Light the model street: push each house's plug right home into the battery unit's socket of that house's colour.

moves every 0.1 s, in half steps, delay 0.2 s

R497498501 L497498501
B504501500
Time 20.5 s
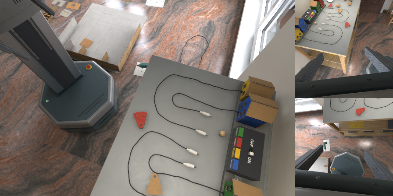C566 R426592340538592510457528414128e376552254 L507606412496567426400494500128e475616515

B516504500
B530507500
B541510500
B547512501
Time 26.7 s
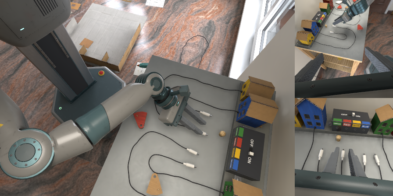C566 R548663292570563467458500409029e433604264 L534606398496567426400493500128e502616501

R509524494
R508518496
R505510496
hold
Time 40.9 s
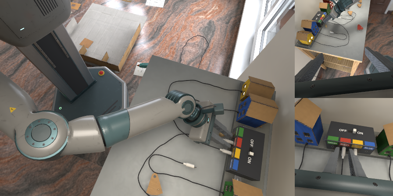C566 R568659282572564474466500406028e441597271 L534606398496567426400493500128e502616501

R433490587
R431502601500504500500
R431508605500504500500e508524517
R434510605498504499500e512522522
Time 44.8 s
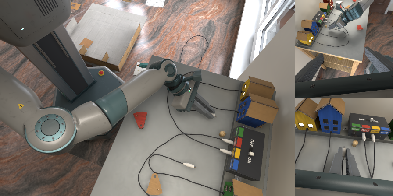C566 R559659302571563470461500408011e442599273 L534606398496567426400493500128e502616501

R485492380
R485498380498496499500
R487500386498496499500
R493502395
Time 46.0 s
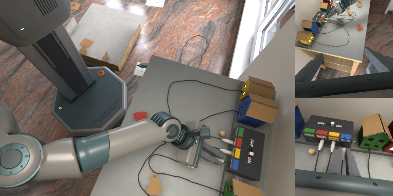C566 R560661265573563473465500406011e431597260 L534606398496567426400493500128e502616501

hold
R503498499
R507498497
R511496495
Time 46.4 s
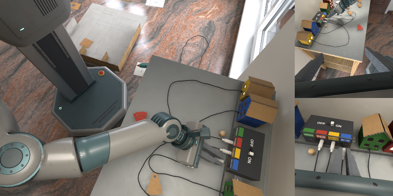C566 R560661264573563473465500406011e432596260 L534606398496567426400493500128e502616501

R511496495
R511496495
R511498495
R512496496
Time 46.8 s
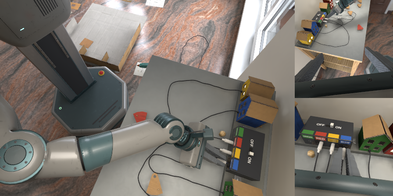C566 R562661264573563473465500406011e433596261 L534606398496567426400493500128e502616501

R515496495
R516496494
R517496492
R517496492499500497500
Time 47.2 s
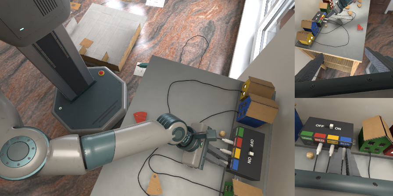C566 R563661263572564473465500406011e435596263 L534606398496567426400494500128e502616501

hold
R508496496
hold
hold
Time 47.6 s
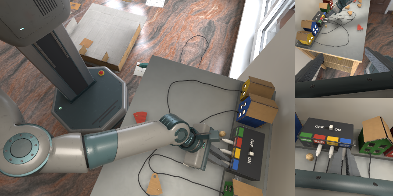C566 R565662263572564473465500406011e436596264 L534606398496567426400494500128e502616501

R501496498
R497496501
R496494502
hold
hold
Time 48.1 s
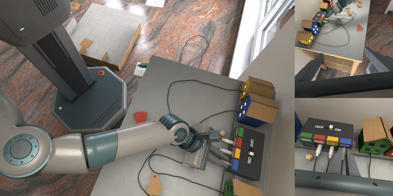C566 R565662263572563473465500406011e435596263 L534606398496567426400493500128e502616501

hold
hold
R497494501499500497517
hold
hold
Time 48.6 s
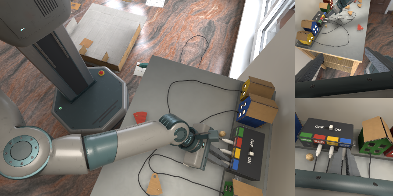C566 R565661263573563473465500406026e435596263 L534606398496567426400493500128e502616501

hold
R496498499
R489490502
R480480506
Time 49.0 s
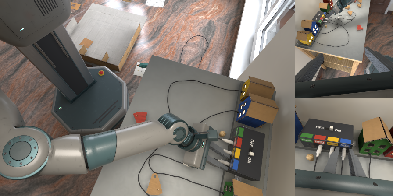C566 R564661263573562473465500406028e435597263 L534606398496567426400493500128e502616501

R460468510
R440464511500498500500
R414472508502496501500e440480442
R394488505502494501500
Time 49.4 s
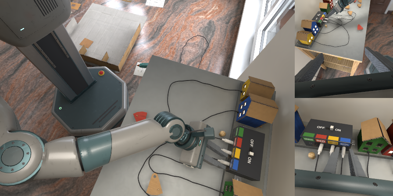C566 R559657264573562473465500406028e430595258 L534606398496567426400493500128e502616501

R382502501502492501500
R377510501501492503500
R380512500501492503500e408504444
R389510501501494503500e412504452
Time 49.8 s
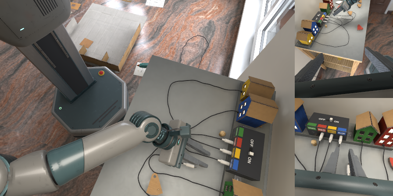C566 R542656265574563475469500405028e416594247 L534606398496567426400493500128e502616501

R411508501502494501500e432500465
R437506501
R464504500
hold
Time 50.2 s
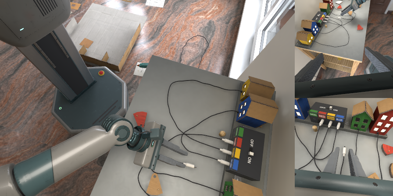C566 R526658265574563478472500404028e403594240 L534606398496567426400493500128e502616501

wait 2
R496498499
hold
R501500498
R507506497
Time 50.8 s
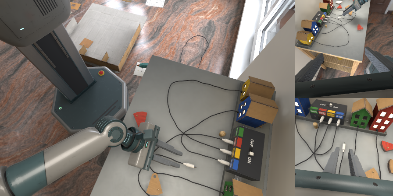C566 R524658265574564479472500404028e402594239 L534606398496567426400493500128e502616501

R520518494
R535530490
R544536488
R542536487
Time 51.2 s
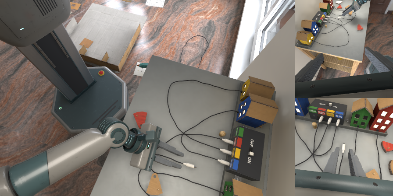C566 R527661264574564479472500404028e404596241 L534606398496567426400493500128e502616501

R534532489
R524526492e523510515
R516522494e520508513
R513518494e517506511
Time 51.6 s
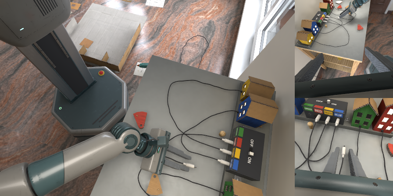C566 R534667262574564479472500404028e409600244 L534606398496567426400493500128e502616501

R509512497e515508510
Re510506507
hold
hold
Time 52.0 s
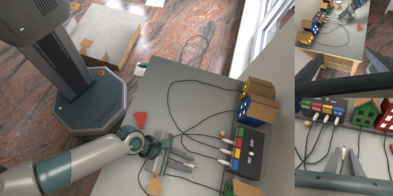C566 R536670261574564479472500404028e411600245 L534606398496567426400493500128e502616501

R497498501500500500472
hold
hold
hold
hold
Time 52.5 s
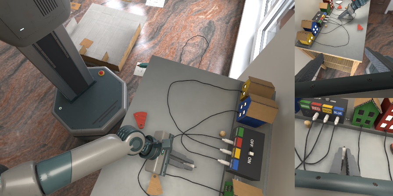C566 R536670261574564479472500404011e411600246 L534606398496567426400493500128e502616501

hold
R501486498
R504472498
R513448502
R524432511
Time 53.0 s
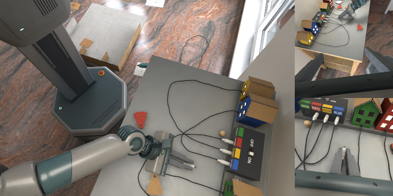C566 R537669261574564479472500404011e411600245 L534606398496567426400493500128e502616501

R543432533e549460520
R557448559500504500500e570472539
R568468578500506500500e587488557
R570486589500508500500e593504570
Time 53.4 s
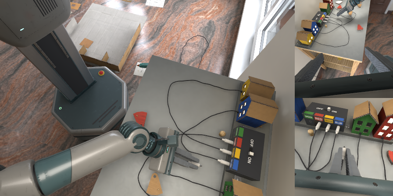C566 R541659264574564479472500404011e417593248 L534606398496567426400494500128e502616501

R572492595
R570496594498506499500
R568498590498506499500
R564502581498506499500e577510587
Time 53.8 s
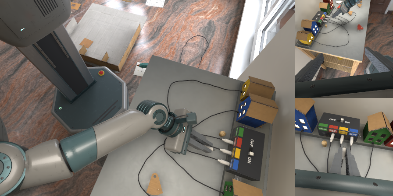C566 R554657278573564476468500405011e432594259 L534606398496567426400493500128e502616501

R556508556e560514576
R547514534e546512561
R537520513501502498500
R528518501
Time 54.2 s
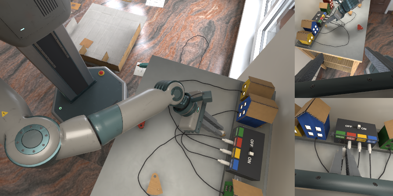C566 R565658291572564473466499406011e442596272 L534606398496567426400493500128e502616501

R514512497
hold
hold
hold
